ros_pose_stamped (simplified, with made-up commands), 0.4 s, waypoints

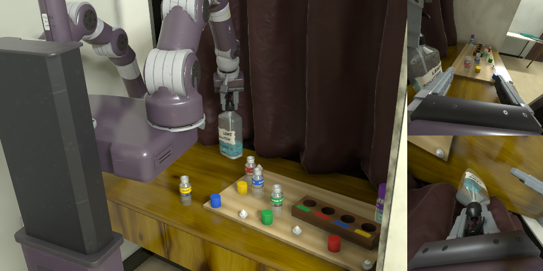R 565 -82 210, 27 13 -95, -44 90 0, 30. L 424 -10 166, -15 -96 -25, -99 15 0, 94. Base. Camera -734 -704 770, 79 44 -42, 46 -88 -6
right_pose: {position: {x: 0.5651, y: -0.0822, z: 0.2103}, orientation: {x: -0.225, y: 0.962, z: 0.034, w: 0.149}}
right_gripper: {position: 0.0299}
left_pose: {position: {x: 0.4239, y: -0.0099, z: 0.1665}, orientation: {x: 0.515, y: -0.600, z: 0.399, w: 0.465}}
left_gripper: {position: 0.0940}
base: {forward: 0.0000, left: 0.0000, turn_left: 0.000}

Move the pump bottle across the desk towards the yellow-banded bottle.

right_pose: {position: {x: 0.4570, y: -0.0988, z: 0.2090}, orientation: {x: -0.307, y: 0.941, z: 0.046, w: 0.138}}
right_gripper: {position: 0.0240}
left_pose: {position: {x: 0.4241, y: -0.0104, z: 0.1664}, orientation: {x: 0.515, y: -0.600, z: 0.399, w: 0.464}}
